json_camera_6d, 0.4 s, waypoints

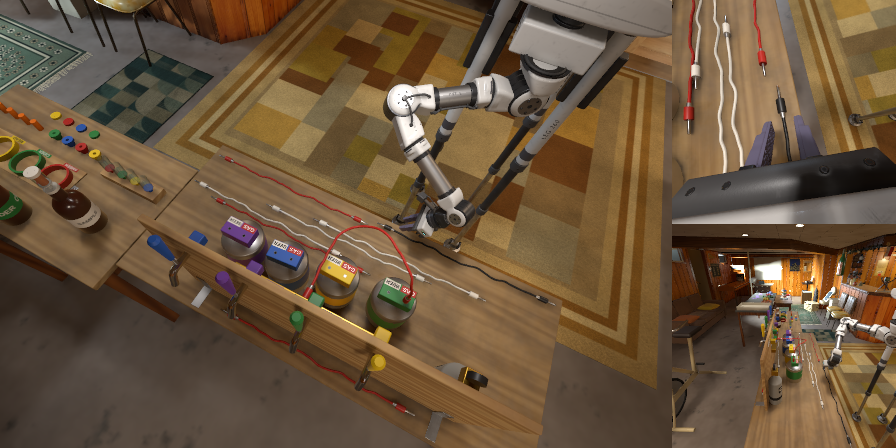R 242 0 1159, -55 14 82, 45 -78 43, 28. Base. Camera 1085, 5 -47 -88
{"arm": {"position": [0.242, 0.000, 1.159], "rotation": [-0.702, -0.609, -0.369, 0.448, -0.781, 0.435], "gripper": 0.028}, "base": [0.000, 0.000, 0.000]}

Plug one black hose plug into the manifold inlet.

{"arm": {"position": [0.199, 0.012, 1.211], "rotation": [-0.697, -0.612, -0.374, 0.448, -0.779, 0.438], "gripper": 0.028}, "base": [0.000, 0.000, 0.000]}
